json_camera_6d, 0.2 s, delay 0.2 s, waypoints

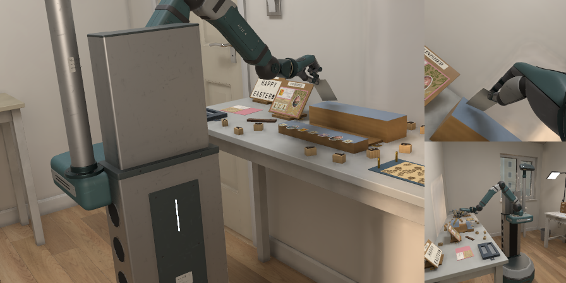R 349 -206 1745, 61 55 56, 55 -81 20, 0, tips 14 40 124, 17 50 125, 7 44 63. Base. Camera 1283, -8 -96 -28
{"arm": {"position": [0.349, -0.206, 1.745], "rotation": [-0.566, -0.189, 0.802, 0.551, -0.810, 0.199], "gripper": 0.000, "thumb": [0.014, 0.040, 0.124], "index": [0.017, 0.050, 0.125], "middle": [0.007, 0.044, 0.063]}, "base": [0.000, 0.000, 0.000]}

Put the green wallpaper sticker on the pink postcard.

{"arm": {"position": [0.349, -0.206, 1.745], "rotation": [-0.563, -0.189, 0.805, 0.553, -0.810, 0.197], "gripper": 0.001, "thumb": [0.018, 0.062, 0.115], "index": [0.022, 0.027, 0.114], "middle": [0.007, 0.045, 0.062]}, "base": [0.000, 0.000, 0.000]}
